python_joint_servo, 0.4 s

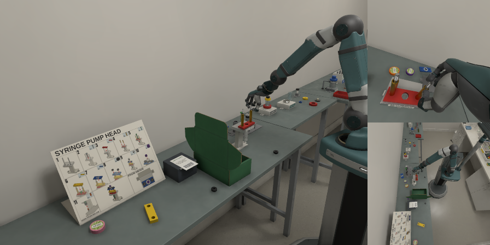R joints 82 11 125 4 21, 156 -499 223, 22 -6 -97, -15 -99 3, 15, tips 17 26 106, 17 68 108, 7 43 73. Torso joints 638. Base. Camera 1136 545 763, -44 -81 -39, -87 50 -4
arm.servo_j([1.432, 0.195, 2.177, 0.065, 0.362])
arm.gripper.move(0.015)
arm.move_thumb(0.017, 0.026, 0.106)
arm.move_index(0.017, 0.068, 0.108)
arm.move_middle(0.007, 0.043, 0.073)
torso.move(0.638)
base.move(0.000, 0.000, 0.000)

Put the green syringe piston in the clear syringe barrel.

arm.servo_j([1.434, 0.181, 2.174, 0.082, 0.360])
arm.move_thumb(0.017, 0.025, 0.106)
arm.move_index(0.017, 0.069, 0.108)
arm.move_middle(0.007, 0.044, 0.074)
